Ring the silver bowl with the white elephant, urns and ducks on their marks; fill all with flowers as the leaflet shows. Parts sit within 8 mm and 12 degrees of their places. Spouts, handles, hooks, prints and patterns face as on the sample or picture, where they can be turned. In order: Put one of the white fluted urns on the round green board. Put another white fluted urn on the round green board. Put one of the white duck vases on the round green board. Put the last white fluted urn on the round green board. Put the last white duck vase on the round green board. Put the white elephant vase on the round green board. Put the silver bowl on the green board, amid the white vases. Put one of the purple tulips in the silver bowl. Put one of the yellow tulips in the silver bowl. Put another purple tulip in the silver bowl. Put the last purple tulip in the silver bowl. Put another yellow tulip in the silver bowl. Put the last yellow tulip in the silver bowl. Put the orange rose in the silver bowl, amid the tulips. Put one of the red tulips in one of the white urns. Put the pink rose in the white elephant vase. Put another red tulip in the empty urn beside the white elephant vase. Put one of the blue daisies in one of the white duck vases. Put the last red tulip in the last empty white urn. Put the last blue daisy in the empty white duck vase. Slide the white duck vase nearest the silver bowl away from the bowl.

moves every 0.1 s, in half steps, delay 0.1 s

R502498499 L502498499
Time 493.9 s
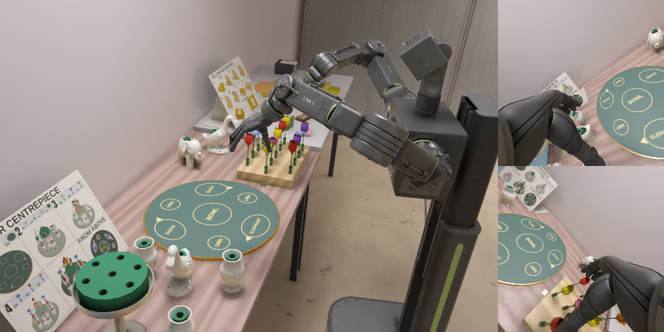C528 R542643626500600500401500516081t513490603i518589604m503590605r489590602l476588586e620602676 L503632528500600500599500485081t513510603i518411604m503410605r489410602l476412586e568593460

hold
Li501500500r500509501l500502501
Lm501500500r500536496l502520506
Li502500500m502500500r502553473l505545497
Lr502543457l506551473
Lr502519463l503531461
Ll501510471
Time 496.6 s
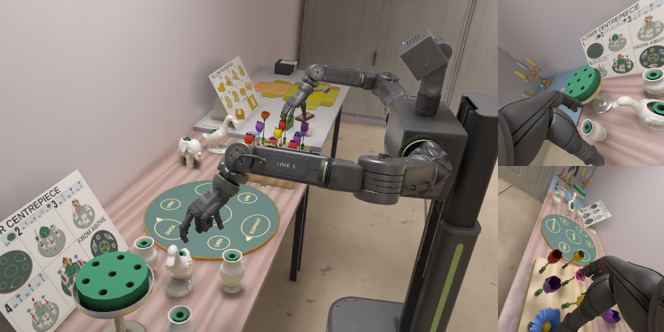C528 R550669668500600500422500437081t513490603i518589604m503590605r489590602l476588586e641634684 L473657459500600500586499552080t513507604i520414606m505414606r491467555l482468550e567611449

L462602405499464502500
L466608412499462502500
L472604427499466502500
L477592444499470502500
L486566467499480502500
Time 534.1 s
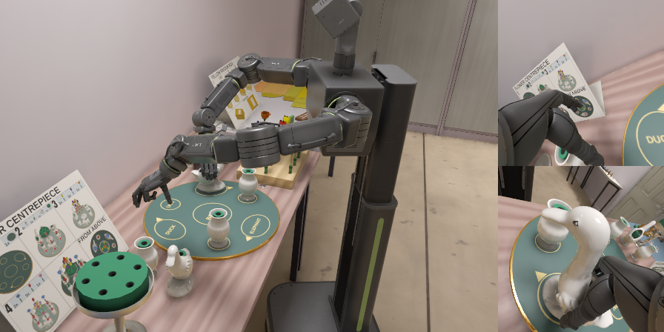C528 R468702617499598520523519405063t513499605i518573605m503577605r489577602l476570591e505620679 L432679528499600500599501516080t512507604i520415606m505414605r492466556l483467550e506608481

hold
hold
hold
hold
Rt500521501i499485499m500491499r501496500l500499500 L500492479
R504498499t499500500i500499500m500499500r500499500l501500500 L499486452
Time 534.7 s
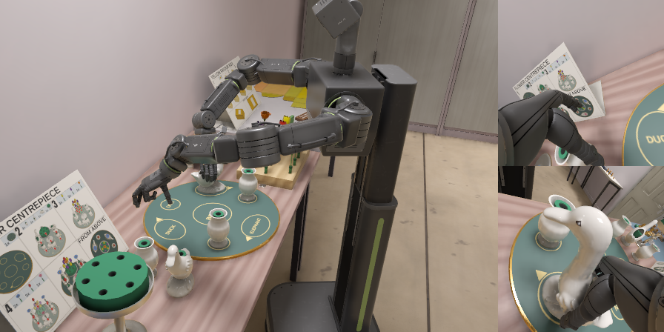C528 R468703616498598520523519405063t513499605i518573605m503577605r489577602l476570591e505621678 L432679528499600500599501516080t512507604i520415606m505414605r492466556l483467550e506608481

Rt500499500i500501500m500501500r500501500l500501500 L495484418500498500500e527492465
Rt500500501i500502500m500502500r500502500l500502500 L492490394500496500500e534496459
Rt500501501i500502500m500502500r500503500l500503500 L490508382e534500461
Rt500501500i500502500m500502500r500503500l500503500 L491526386500496500500
R502498501t500496498i500511500m500509500r500508500l500508498 L495542412500496500500
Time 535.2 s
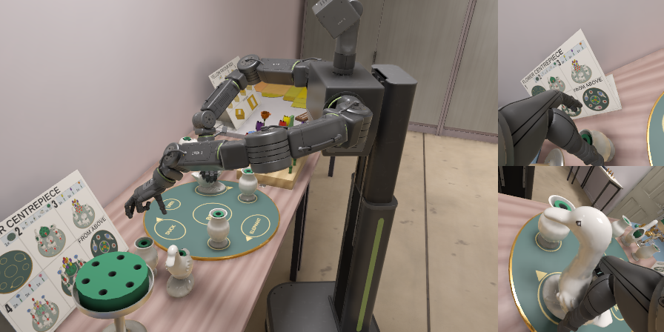C528 R469703616498598520523520405074t513492604i518577605m503580605r489580602l476573591e505621678 L430678510500600500598500517080t512507604i520415606m505414605r492466556l483467550e512607474

Rt500488494i500519496m500516497r500512498l500515494 L498550444
R502496501t501482490i500524490m500517493r500517494l501518491 L501540475
R502494501t500484490i500517490m500515491r500517491l500517488 L502522491
R502482501t499491494i500509493e498484501
R502464501t499499499i500503496
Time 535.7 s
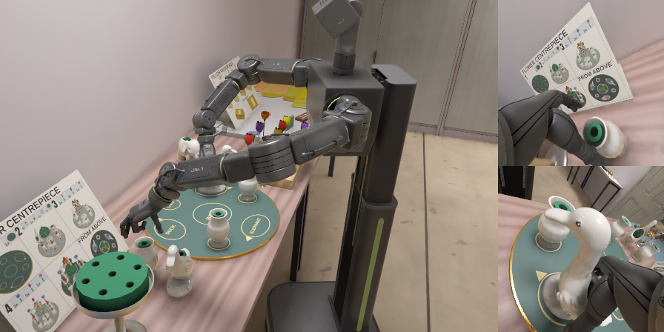C528 R469703616498598520523519405081t513474594i517602598m503601598r489601595l477594581e505621679 L429686500500600500598500519080t512507604i520415606m505414605r492466556l483467550e514611472

R502428501
R502396506500504500500l499503497
R497374518500514500500
R491374532500526500500l499503497e534444536
R481392549500536500500e538452537
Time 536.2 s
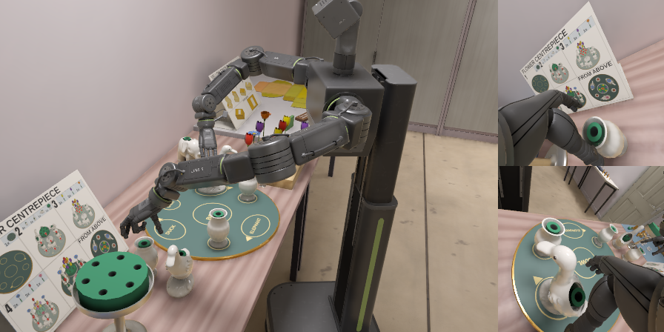C528 R468685618499598520519519404081t513475595i518603595m503604596r489604593l477596579e507613682 L429686500500600500598500519080t512507604i520415606m505414605r492466556l483467550e514612472

R475416564502544499500e542460538
R468440574502548499500l499503497
R465456581502550501500
R462468584501550502500
R463474586501552502500l499503497
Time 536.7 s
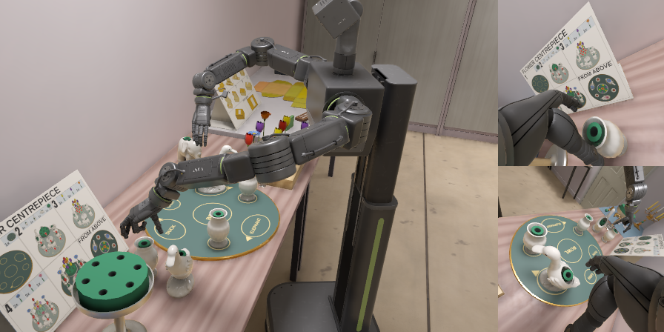C528 R462670632505598520488520403081t513475595i518603595m503604596r489604593l476597578e516606690 L429686500500600500598500519080t512507604i520415606m505414605r492466556l483467550e514612472

R461480588501552502500
R461486588502550501500
R460492591502550501500e520496513
R461498588502550501500
R461504588502550501500
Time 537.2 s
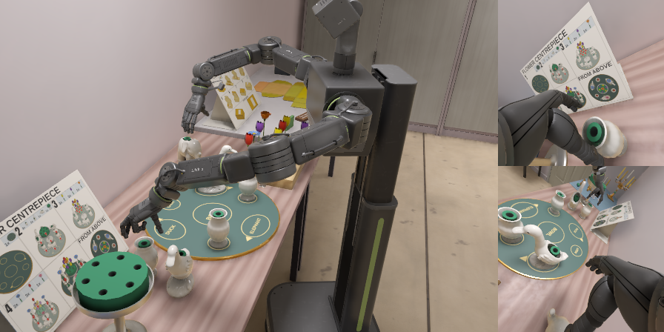C528 R454667650511598517454520414081t513475595i518603595m503604596r489604593l476599577e523606695 L429686501500600500598500519080t512507604i520415606m505414605r492466556l483467550e514612472

R461508588502550501500
R461514588502550501500
R465518585502548501500
R470520574502542501500
R476518559502534501500l500501499
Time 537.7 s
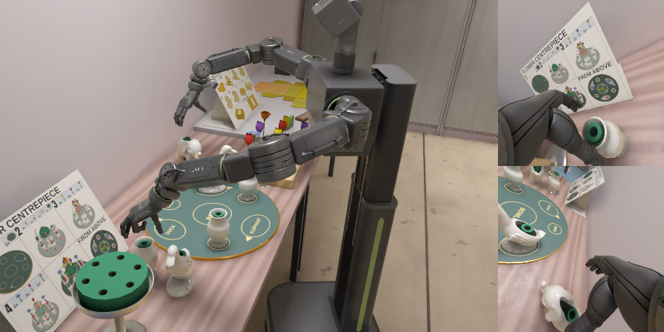C528 R446670668516598513427521435081t513475595i518603595m503604596r489604593l476599577e525606697 L429686501500600500598500519080t512507604i520415606m505414605r492466556l483467550e514612472

R485512536501522502500
R494506516501512502500
hold
hold
R502498499
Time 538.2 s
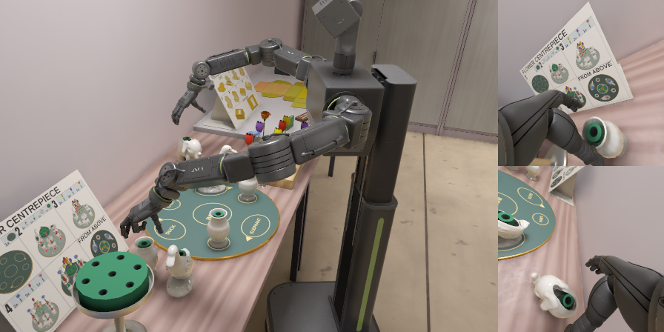C528 R443672674517598511419521446081t513475595i518603595m503604596r489604593l476600576e525608697 L429686501500600500598500519080t512507604i520415606m505414605r492466556l483467550e514612472

hold
L504516499t500495500i500504500m500506500
L504544499499498498500
L506564498t500495500m500506500
L503568497t500496500i500503500m500506501
L504554499t500495500i500504500m500506500
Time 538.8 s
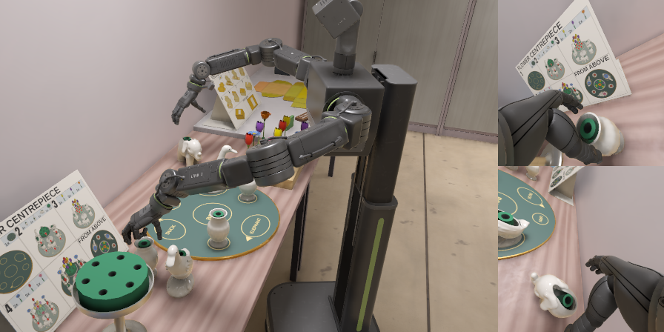C528 R443672674517598512419521446081t513475595i518603595m503604596r489604593l476600576e525608697 L429693500501600500598499520069t513502604i519419606m505420605r492466556l483467550e513615473

Lt500495500m500505500
L504512499t500495500i500503500m500505500
Lt500495500i501503500m500505500e495496506
Lt500495500i501503500m500505500
Lt500495500i500503500m500505500
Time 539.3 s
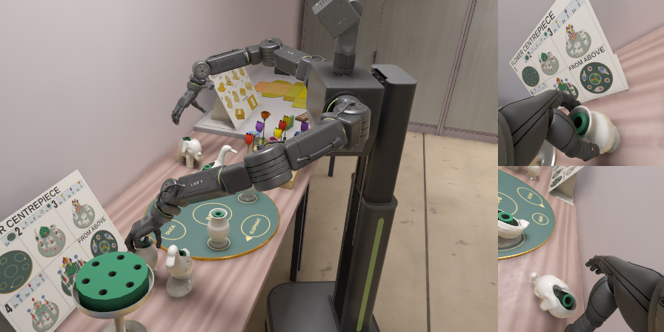C528 R443672674517598512419521446081t513475595i518603595m503604596r489604593l476600576e525608697 L430698500501600500598499520055t513494605i520425606m505429605r492466556l483467550e512618474

Lt500496500i500504500m500505500
Lt500496500i500504500m500505500
Lt500496500i500504500m500505500
Lt500501500i500504500m501500500
Lt500501500i500504500
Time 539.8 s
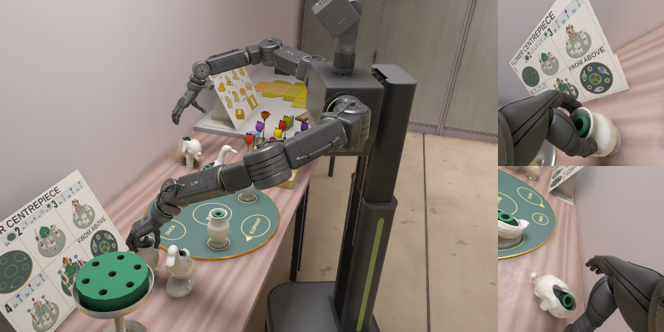C528 R443672674517598512419521446081t513475595i518603595m503604596r489604593l476600576e525608697 L429698500501600500598499520045t513490605i520430606m505434606r492466556l483467550e512618475

Li500505500
Li500505500m499500500
L502500501i500505500
L502500501501500502500t500498500i500501500m499501500
Lt501490499i499503499m500504499r500500499l500500499
L502496499t501483498i499506499m500507498r500500497l500500498
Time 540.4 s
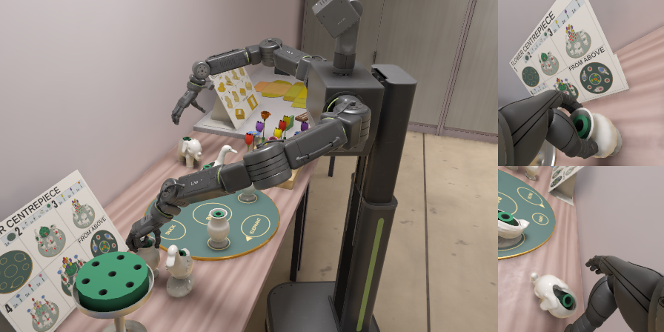C528 R443672674517598512419521446081t513475595i518603595m503604596r489604593l476600576e525607697 L429699500500600500598500520044t512492605i520436606m505434606r492466556l483467550e512618475

L502478501t501481497i499509498m500509498
L502452506i499510498l500500498
L503416518t501482497i499512498m500510498r500500498l500500498
L502392537i499511498r500500498
L505390565t501481497r500500498l500500498e492446509
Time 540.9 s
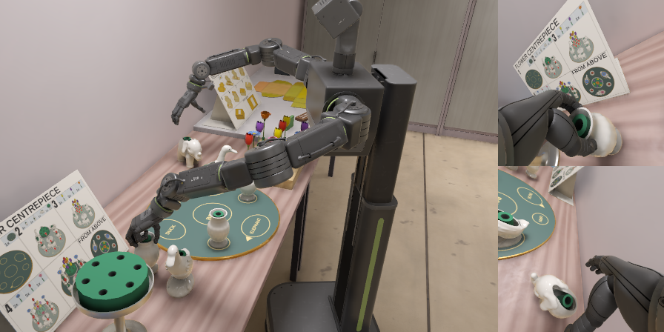C528 R443672674517598512419521446081t513475595i518603595m503604596r489604593l476600576e525608697 L429693501500600500598500520040t513489604i520436605m505436605r492466552l482467547e513615473

L507404594e477448528
L506426619r500500498l500499498
L506446634
L506464642
L509476645500502500500r500499498l500499499e448490580
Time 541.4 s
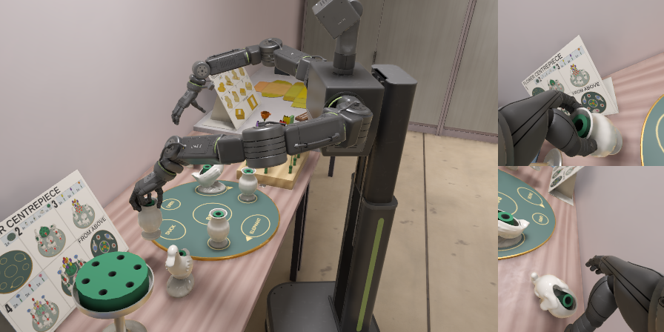C528 R443672674517598512419521446081t513475595i518603595m503604596r489604593l476600576e525608697 L430675520500600500598500520040t513489604i520437605m505436605r492466549l482466544e509606478

L509486645e447492591
L509494645
L507504646
L507512646r499499499l500500499
L507520644e462526620
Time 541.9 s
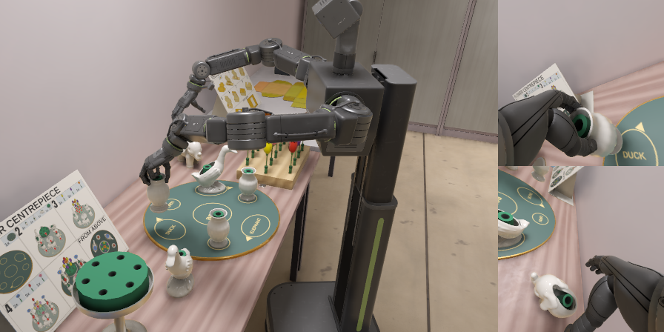C528 R443672674517598512419521446081t513475595i518603595m503604596r489604593l476600576e525608697 L431672550500600500598500519040t513489604i520437605m505436605r492466548l482465543e498605496

L508530641e470526626
L508544635
L508556625
L507562602
L506558576
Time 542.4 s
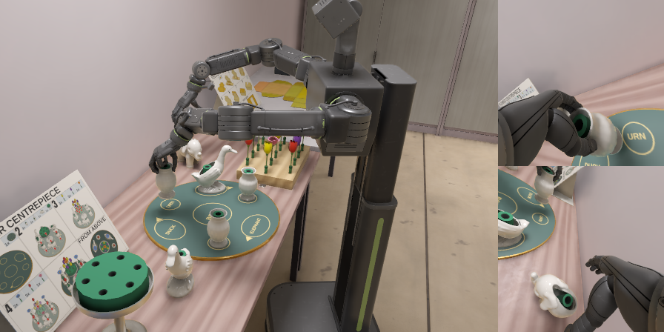C528 R443672674517598512419521446081t513475595i518603595m503604596r489604593l476600576e525608697 L432679579500600499598500519040t513489604i520437605m505436605r491465547l482465542e493611521

L504540543
L503520518
hold
hold
hold
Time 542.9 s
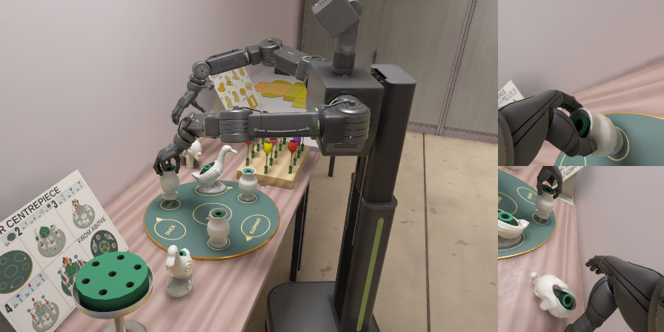C528 R443672674517598512419521446081t513475595i518603595m503604596r489604593l476600576e525608697 L432687589500600500598500519040t513489604i520437605m505436605r491465547l482465542e493618531

L503516497499500502500e503526503
L503532497495500506500e507544504
L503542497e510552505
L503538497e509546508
Re494494495 L503528497e507536508
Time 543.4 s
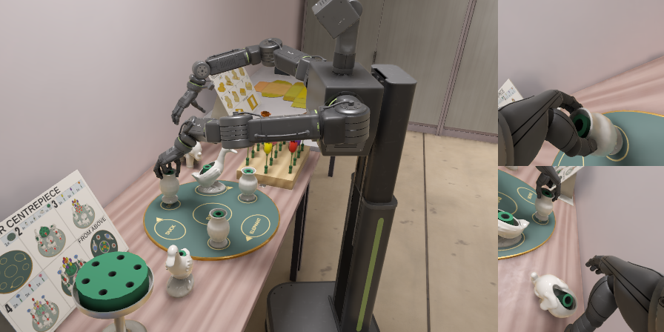C528 R443672674517598512419521446081t513475595i518603595m503604596r489604593l476600576e525608697 L432692589498600498598502519040t513489604i520437605m505436605r491465547l482465542e494623532

L503518497e506530507
hold
hold
L503502497
hold
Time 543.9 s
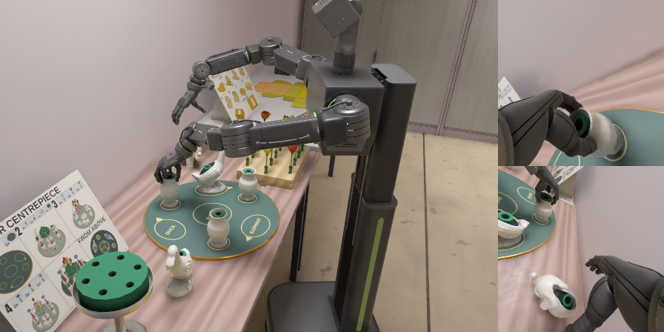C528 R443672674517598512419521446081t513475595i518603595m503604596r489604593l476600576e525607696 L432695589497600498598503519040t512489604i520437605m505436605r491465547l482465542e495628532

hold
Lt501490499i500505499m500505499
L504498499t501500500i500501500m500501500e502510501
Lt500501500i500499500m500499500e502514501
Lt500501500i500498500m500498500
L503498497t500501500i500498500m500498500e502514501
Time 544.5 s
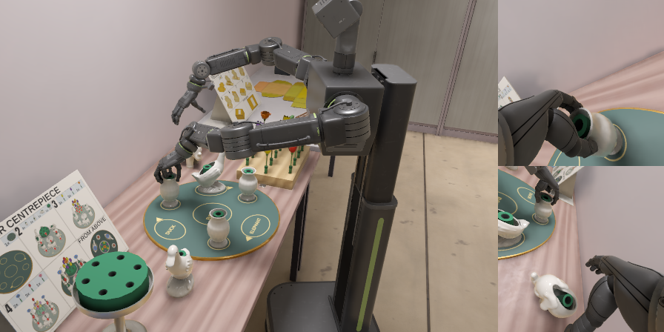C528 R443672674517598512419521446081t513475595i518603595m503604596r489604593l476600576e525607696 L433695589497600498598503519043t513491604i520435605m505434605r491465547l482465542e495629532

Lt500503500i500497500m500497500e504516501
L503496497t500507500i499491500m500491500r500500502l500501503
Lt500512500i499486500m500487500r500501503e504516501
Li500488500m500488500r500501506l501502505
L502494499l500500503
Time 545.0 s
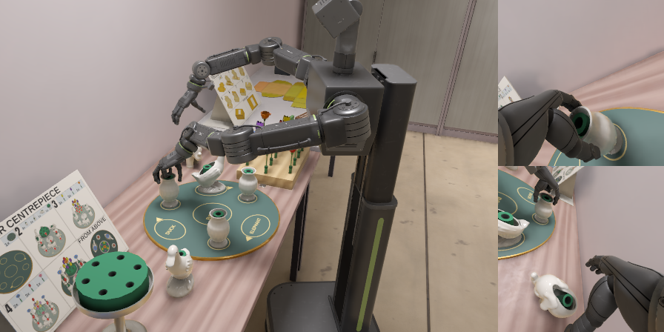C528 R443672674517598512419521446081t513475595i518603595m503604596r489604593l476600576e525607696 L433695589497600498598503519065t513500605i520423606m505423606r491465549l481466545e496632531

L502484499l500500503
L503466497r500500502e493478498
L502434491498502499500r500500502e490458486
L500404479t500499500l501500501e484430473
L492396452496504495500r500500501e486416452
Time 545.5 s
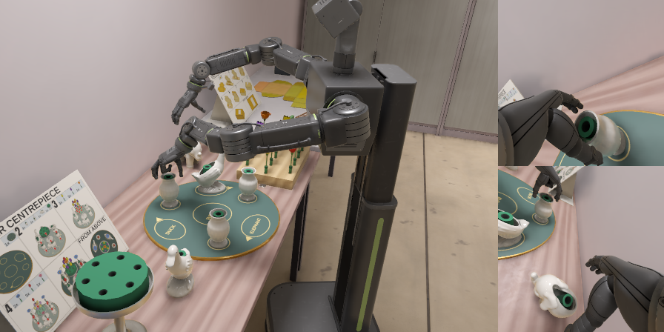C528 R443672674517598512419521446081t513475595i518603595m503604596r489604593l476600576e525607696 L433689589498600497598503518073t513504604i520419605m505418606r491466554l481466549e495629530

L488402422494506493500e490416436
L484418394493508490500l500501501e498426421
L485432379491508490500e504440413
Re496506499 L491446369491508490500e513440411
L498454365491508490500e517450409
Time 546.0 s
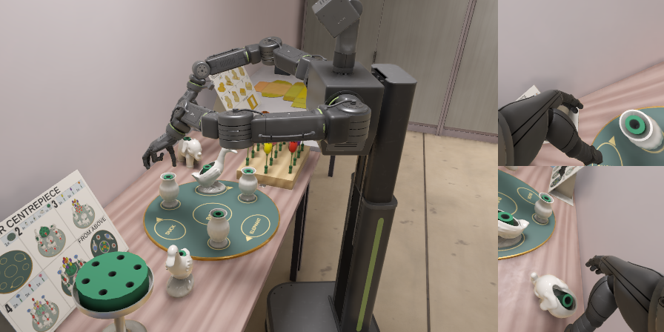C528 R443672674517598512419521446081t513475595i518603595m503604596r489604593l476600576e525606696 L430671571502600493599499514072t513503605i520419605m505418606r491466555l482467550e493614516

L506458365491508490500e525456407
L512468363491508490500e533470405
L520474363489508491500e539478405
L526480361489508491500e544480408
L533488363488508489500
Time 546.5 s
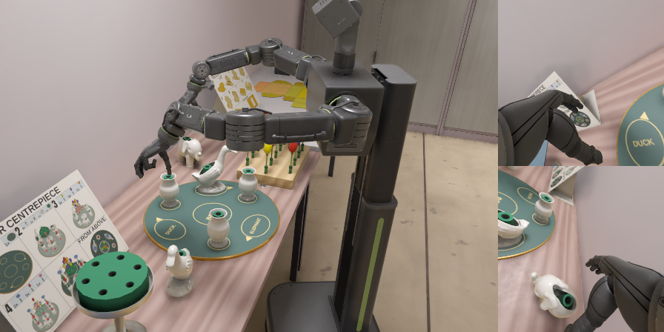C528 R443672674517598512419521446081t513475595i518603595m503604596r489604593l476600576e525608697 L431664543508599486599493508072t513503605i520419605m505418606r491466555l482467550e499605495

L540494365489508491500
L547502369491508490500
L553510370489508491500
L561516374489508491500e569502421
L566524378489508491500e572502427
